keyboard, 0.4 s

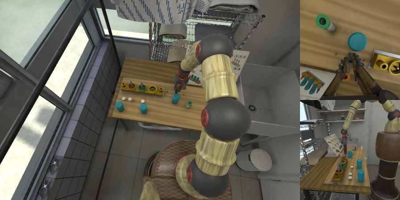R 219 981 568, 0 100 -1, -99 0 -13, 16. Base. Camera 1070, 0 90 44, 100 0 0

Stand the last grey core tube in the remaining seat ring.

> a1 r5 x16
